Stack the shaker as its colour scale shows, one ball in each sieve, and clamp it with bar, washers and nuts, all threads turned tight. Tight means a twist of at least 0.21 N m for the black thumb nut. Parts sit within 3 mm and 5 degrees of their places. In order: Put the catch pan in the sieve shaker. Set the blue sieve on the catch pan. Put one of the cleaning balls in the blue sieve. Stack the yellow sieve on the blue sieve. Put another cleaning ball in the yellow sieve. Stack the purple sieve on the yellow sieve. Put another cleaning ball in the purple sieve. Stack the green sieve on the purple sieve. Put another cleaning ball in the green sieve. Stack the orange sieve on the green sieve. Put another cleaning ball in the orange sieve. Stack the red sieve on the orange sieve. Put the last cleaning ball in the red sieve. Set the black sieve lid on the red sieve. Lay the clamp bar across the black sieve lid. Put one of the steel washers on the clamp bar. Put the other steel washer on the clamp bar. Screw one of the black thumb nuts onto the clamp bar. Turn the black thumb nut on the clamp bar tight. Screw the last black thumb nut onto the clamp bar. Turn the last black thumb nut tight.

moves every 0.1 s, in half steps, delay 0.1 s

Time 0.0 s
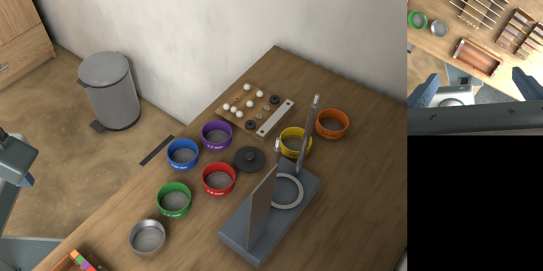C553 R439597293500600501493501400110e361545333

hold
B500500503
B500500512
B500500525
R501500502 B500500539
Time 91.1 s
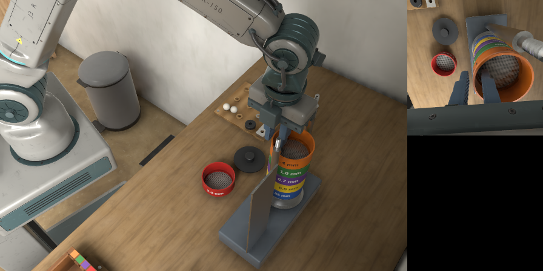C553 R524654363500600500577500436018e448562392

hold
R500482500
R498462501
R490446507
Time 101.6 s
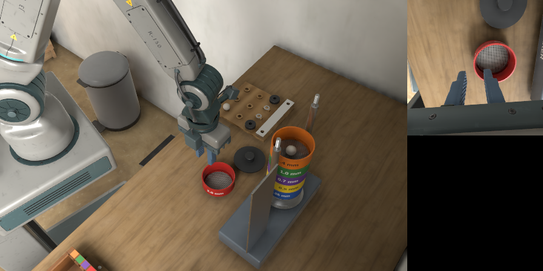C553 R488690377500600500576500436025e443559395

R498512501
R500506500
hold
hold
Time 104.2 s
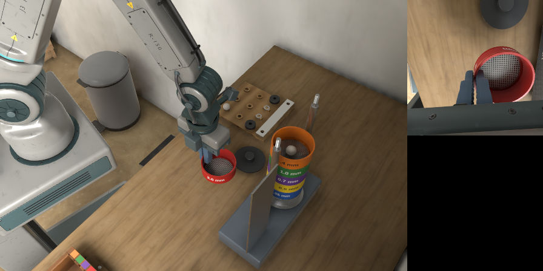C553 R488683378500600500576500436004e437555396

R523388513
R528390516
R535392516
R540396512
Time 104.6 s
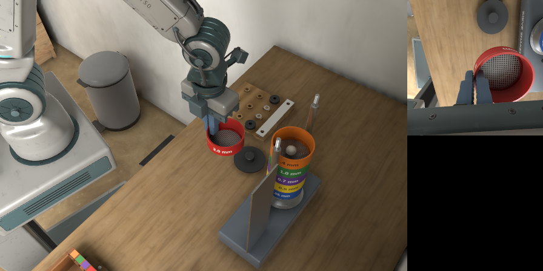C553 R494660381500600500577500436004e424550395

R544406501
R547420492
R541446484
R535470480
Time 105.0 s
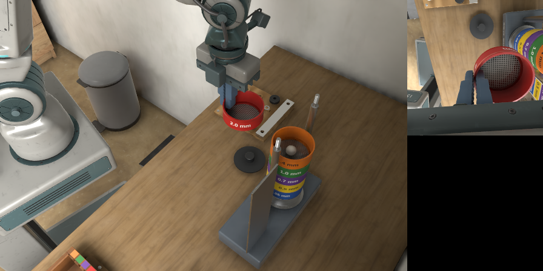C553 R503643380500600500577500436004e424549395

R541480468
R556480454e551522504
R567486443
R568496445
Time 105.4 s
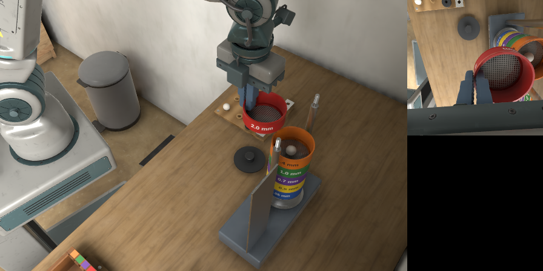C553 R514639371500600501577500436004e434554395

R553502454
R534502469
R519500483
R511500491
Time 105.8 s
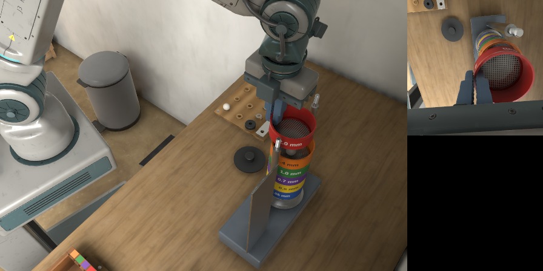C553 R523639364500600500577500436004e443559393

R506500495
R502500499
hold
hold
R500512500
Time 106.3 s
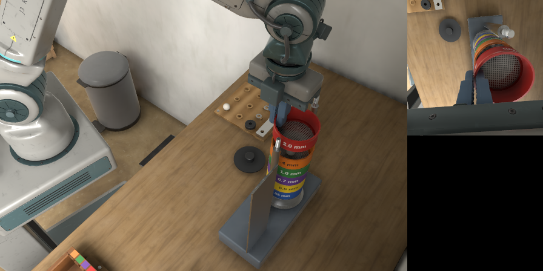C553 R523640364500600500577500436004e443559393

R500524500
R500528500
R500522500
R498518501
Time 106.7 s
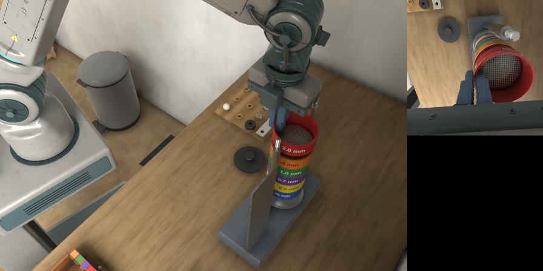C553 R523644364500600500577500436004e445560393

R500514500
R500508500
hold
hold
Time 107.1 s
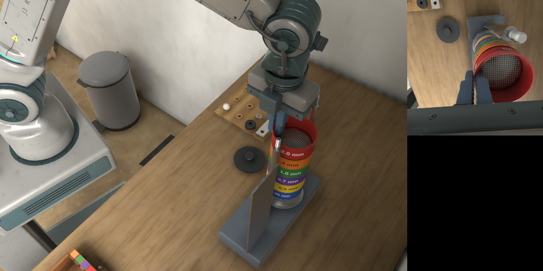C553 R523646364500600500577500436004e445560393

R500504500
R500502500
hold
hold
R501504502
R501508502
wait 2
R500504500
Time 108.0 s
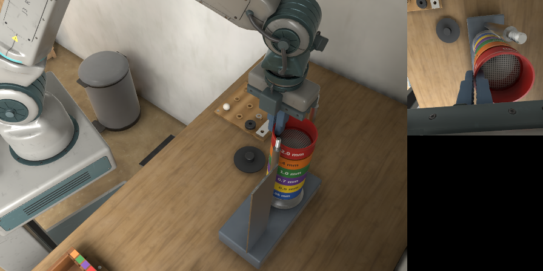C553 R523646364500600499577500436004e445560393

R500502500
hold
hold
R501502502
hold
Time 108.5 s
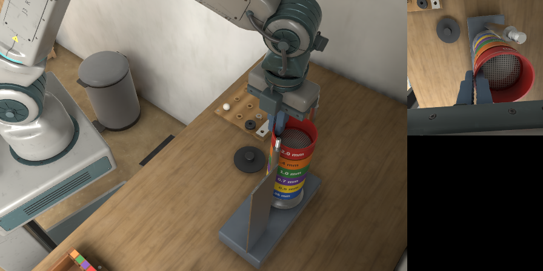C553 R523646364500600500577500436004e445560393

hold
R498500501
R497500500
R499500498
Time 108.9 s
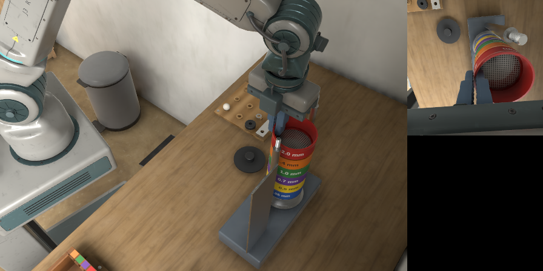C553 R523646364500600500577500436004e445560393

hold
R502500499
hold
hold
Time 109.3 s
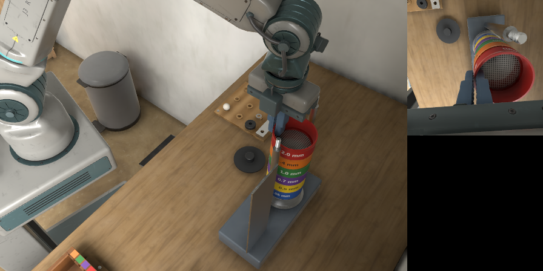C553 R524646364500600500577500436004e445560393

R500502500
R500504500
hold
hold
R498500501500500500514
